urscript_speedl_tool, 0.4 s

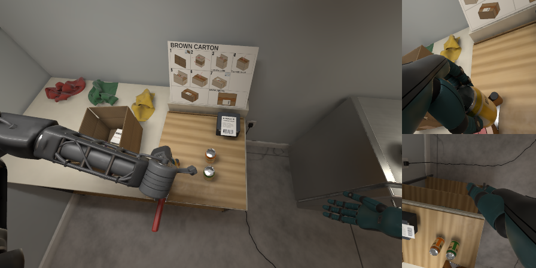R 361 470 64, -77 31 56, 30 95 -11, 30, tips 56 103 75, 27 143 97, 5 153 102, -18 145 97. L -115 578 178, 2 100 -6, 33 -6 -94, 46, tips 15 -16 124, 24 -77 125, 6 -77 125, -10 -42 56. Base. Head 10 62. Camera 1599, 0 88 47, 100 0 0

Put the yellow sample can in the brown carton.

speedl(in_tool([0.000, 0.000, 0.000, 0.00, 0.00, 0.00]), a=5) # right
rq_move(177) # right
set_thumb([0.000, 0.000, 0.000]) # right
set_index([0.000, 0.000, 0.000]) # right
set_middle([0.000, 0.000, 0.000]) # right
set_ring([0.000, 0.000, 0.000]) # right
speedl(in_tool([-0.189, -0.161, -0.114, -0.11, -0.03, 0.31]), a=5) # left
rq_move(171) # left
set_thumb([0.000, 0.000, 0.000]) # left
set_index([0.000, 0.000, 0.000]) # left
set_middle([0.000, 0.000, 0.000]) # left
set_ring([0.000, 0.000, 0.000]) # left
set_base([0.000, 0.000, 0.000])
set_head([0.00, 0.00])
